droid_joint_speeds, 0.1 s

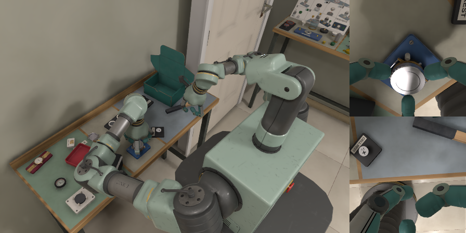R joints 75 48 -72 136 -153 122 -19, 424 -193 128, 30 3 -95, -47 -87 -17, 9, tips 0 0 147, 17 9 109, -17 9 108. L joints 65 16 -71 96 113 -130 -163, 480 40 30, 0 1 -100, -22 -98 -1, 45, tips 0 30 132, 27 -15 133, -27 -15 132. Torso joints 387. Base. Camera -68 442 918, 46 -52 -72, -71 -70 5

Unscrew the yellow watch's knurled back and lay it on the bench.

[0.00, 0.00, 0.00, 0.00, 0.00, 0.00, 0.00, 0.93, 0.000, 0.000, 0.000, 0.000, 0.000, 0.000, 0.000, 0.000, 0.000, -0.06, 0.03, 0.07, 0.04, -0.06, 0.04, -0.09, 0.71, 0.000, -0.013, 0.010, -0.039, 0.019, -0.001, 0.025, 0.007, 0.010, 0.000, 0.000, 0.000, 0.00]
